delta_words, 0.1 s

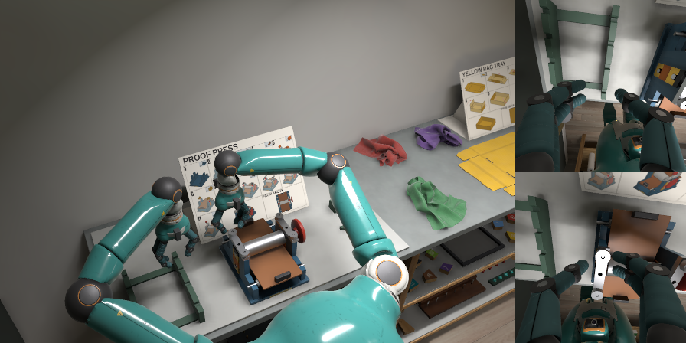R -81 991 978, 0 100 1, 81 0 58, 34, tips 0 -26 146, 12 25 147, -12 25 147. L -221 975 846, 0 100 -1, 87 0 49, 42, tips 0 30 145, 12 -29 147, -12 -29 147. Base. Camera 1177, 0 63 78, 100 0 0

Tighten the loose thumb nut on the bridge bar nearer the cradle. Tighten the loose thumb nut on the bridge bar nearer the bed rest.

R right 1 down 14 away 2 tipaway 0 open 1t500500500i500500500m500501500 L right 0 open 1t500500500i500499500m500500500 B500500500
